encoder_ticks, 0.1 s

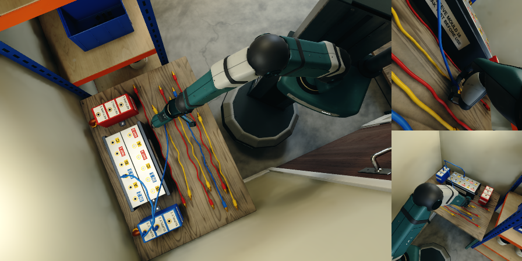R joints 53 47 101 -7 -18, 432 -485 5, -12 -16 -98, 78 -62 1, 2, tips 18 33 108, 19 57 107, 7 43 68. Torso joints 657. Base. Camera 522 -269 1032, -11 -6 -99, -42 91 -1
2649,2588,3194,1968,1840,2,18,33,108,19,57,107,7,43,68,657,0,0,2048

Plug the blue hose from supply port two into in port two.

2650,2588,3194,1968,1840,0,21,60,88,24,34,90,7,43,66,657,0,0,2048
